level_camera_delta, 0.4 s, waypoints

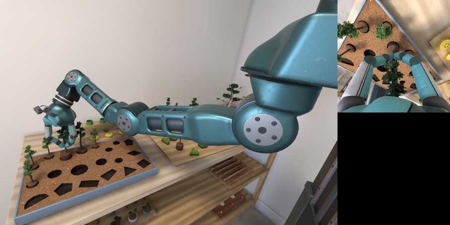R -357 379 528, 0 100 1, 66 0 75, 2, tips 0 -9 152, 7 4 153, -10 6 152. Base. Camera 477, 4 37 93, 99 -10 0

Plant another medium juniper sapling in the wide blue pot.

R500513500500500500498t499506497i489495494m512492492 B500500500
